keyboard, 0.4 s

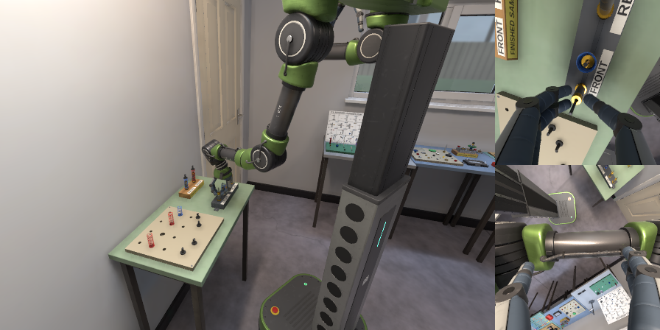R 400 -105 1110, 0 100 0, -63 0 78, 126, tips 0 -75 146, 12 74 147, -12 74 147. L -132 634 997, -19 98 3, 97 20 -13, 17, tips 0 18 146, 12 -17 147, -12 -16 147. Base. Camera 1537, 1 43 90, 100 -2 0

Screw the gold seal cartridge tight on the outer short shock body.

L> f1 w1 q10 x14 thumb 0 -7 0 index 0 9 -1 middle 0 7 0
